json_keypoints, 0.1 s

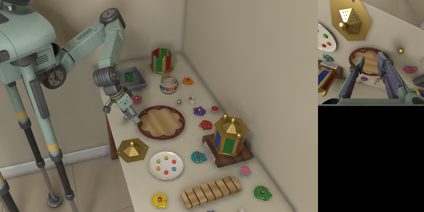R 403 -327 877, 35 -20 -91, 14 98 -16, 34. Base. Camera -213 -1068 1775, 54 52 -66, 70 -71 2
{"arm": {"points": [360.6, -302.9, 987.0, 399.0, -353.9, 881.8, 406.7, -300.8, 873.0]}, "base": [0.0, 0.0, 0.000]}

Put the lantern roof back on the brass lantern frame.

{"arm": {"points": [300.2, -326.5, 975.5, 339.2, -385.0, 874.4, 361.6, -335.3, 869.1]}}
